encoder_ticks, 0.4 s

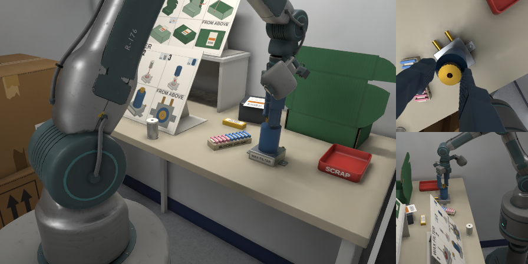R joints 13 22 100 0 58 -141, 549 -120 127, 0 0 -100, -79 -62 0, 42. Torso joints 117. Camera -201 -416 432, 74 54 -41, 60 -80 3
2195,2302,3184,2046,2705,443,42,117

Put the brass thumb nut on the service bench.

2175,2295,3195,2047,2702,1111,42,117
